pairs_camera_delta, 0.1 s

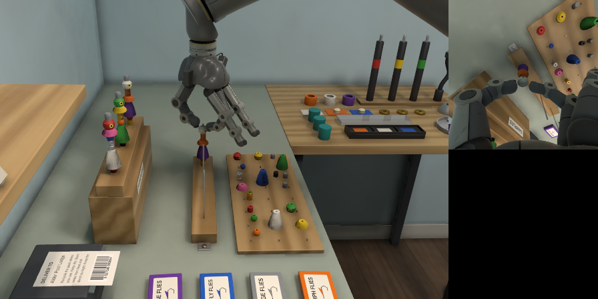R -51 -53 1024, -2 89 46, 85 26 -45, 20, tips 0 -23 158, 30 121 160, 0 21 160, -30 121 160. Camera 538, 2 -89 -45

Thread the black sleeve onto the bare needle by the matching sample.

position x=+3 y=-11 z=-5 grip=+1 thumb thumb_x=+0 thumb_y=+0 thumb_z=+0 index index_x=+0 index_y=+3 index_z=-3 middle middle_x=+0 middle_y=+0 middle_z=+0 ring ring_x=+0 ring_y=+3 ring_z=-2
